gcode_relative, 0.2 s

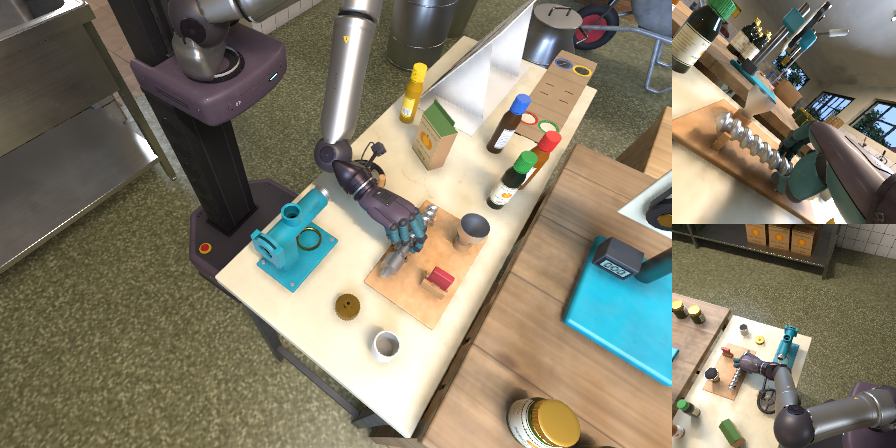R 634 -80 38, 53 -17 -83, 84 -5 54, 20, tips 16 28 123, 23 63 124, 6 63 124, -10 40 63, -21 40 56. Base. Camera 677 -454 649, -26 46 -85, 83 55 4

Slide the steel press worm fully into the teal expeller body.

G91 G1 X0.4 Y-0.4 Z7.1 A0.0 B0.0 C0.0 S5.1
M100 (thumb) 0.1 2.0 -0.3
M100 (index) 0.2 -2.5 -0.2
M100 (middle) 0.1 -2.4 -0.5
M100 (ring) 0.0 -0.1 -1.0
